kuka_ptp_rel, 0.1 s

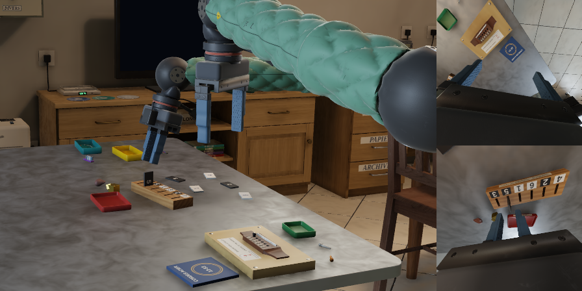R joints 86 4 -85 51 90 -73 -22, 1018 151 91, 12 28 -95, -92 40 0, 26. L joints 116 77 -103 114 100 -98 38, 639 493 263, 0 0 -100, 0 100 0, 110. Torso joints 492. Camera 50 1581 514, 47 -86 -22, -87 -48 3

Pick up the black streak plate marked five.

R: PTP_REL {A1 -0.30, A2 -0.12, A3 -0.02, A4 -0.15, A5 -0.19, A6 0.20, A7 -0.05}
R: GRIP(23.3)
